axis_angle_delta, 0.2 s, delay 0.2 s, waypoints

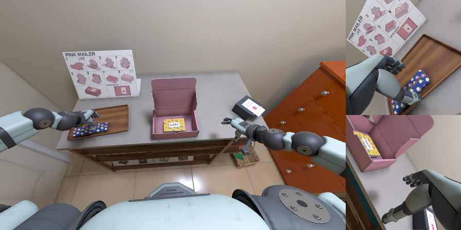R 380 -291 949, 16 7 -98, 93 33 17, 81, tips 13 -11 103, 18 87 105, 3 89 106, -11 90 102. L 488 371 924, 0 0 -100, -99 -13 0, 68, tips 13 1 104, 18 -79 106, 4 -80 105, -10 -80 102. Base. Head -4 56. Camera 124 -5 1495, 56 -4 -83, -7 -100 0

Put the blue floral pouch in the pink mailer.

right position: 0.0 -0.1 -0.1; rotation: 0.16 0.19 0.97 0.5; thumb: 0.0 0.0 0.1; index: 0.0 0.1 0.0; middle: 0.0 0.0 0.0; ring: 0.0 0.0 0.0
left position: 2.0 8.3 -1.5; rotation: 0.08 0.01 1.00 2.3; gripper: 6.8; thumb: 0.0 0.0 0.0; index: 0.0 0.0 0.0; middle: 0.0 0.0 0.0; ring: 0.0 -0.1 0.0
base: 0.0 0.0 0.0
